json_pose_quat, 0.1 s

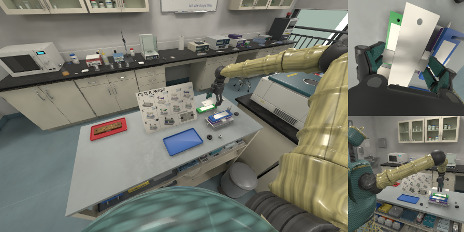R 780 -502 130, 1 0 -100, -98 -20 -1, 99. Base. Head -14 44. Camera 130 -21 687, 70 -17 -69, -24 -97 0
{"arm": {"position": [0.780, -0.502, 0.130], "rotation": [0.003, -0.774, 0.633, -0.001], "gripper": 0.099}, "base": [0.000, 0.000, 0.000], "head": [-0.241, 0.768]}

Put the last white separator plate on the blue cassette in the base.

{"arm": {"position": [0.731, -0.512, 0.153], "rotation": [0.001, -0.772, 0.636, 0.003], "gripper": 0.089}}
